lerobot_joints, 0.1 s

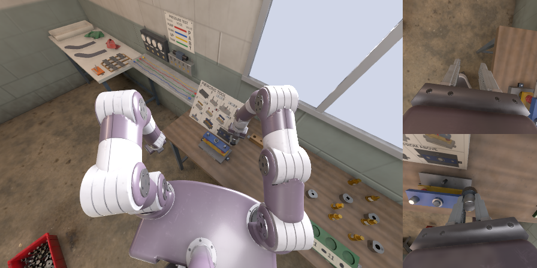R joints -14 53 1 99 -1 27 -154, 476 -82 172, 0 -1 -100, -20 -98 1, 24. L joints 20 -8 73 104 -123 17 -22, 321 343 194, 23 35 -91, 83 -55 -1, 44. Torso joints 891. Base. Camera 12 16 904, 53 12 -84, 21 -98 0
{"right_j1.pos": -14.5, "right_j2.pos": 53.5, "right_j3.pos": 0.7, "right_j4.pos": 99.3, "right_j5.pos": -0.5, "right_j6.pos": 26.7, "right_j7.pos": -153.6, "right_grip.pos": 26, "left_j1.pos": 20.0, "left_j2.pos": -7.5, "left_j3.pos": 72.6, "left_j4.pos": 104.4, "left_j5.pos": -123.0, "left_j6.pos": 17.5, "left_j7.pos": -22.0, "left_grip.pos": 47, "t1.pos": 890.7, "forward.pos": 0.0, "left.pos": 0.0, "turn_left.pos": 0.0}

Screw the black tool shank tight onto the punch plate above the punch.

{"right_j1.pos": -20.6, "right_j2.pos": 54.1, "right_j3.pos": -0.7, "right_j4.pos": 95.5, "right_j5.pos": 0.4, "right_j6.pos": 31.4, "right_j7.pos": -154.2, "right_grip.pos": 0, "left_j1.pos": 20.0, "left_j2.pos": -7.6, "left_j3.pos": 72.6, "left_j4.pos": 104.4, "left_j5.pos": -123.1, "left_j6.pos": 17.4, "left_j7.pos": -22.0, "left_grip.pos": 47, "t1.pos": 890.8, "forward.pos": 0.0, "left.pos": 0.0, "turn_left.pos": 0.0}
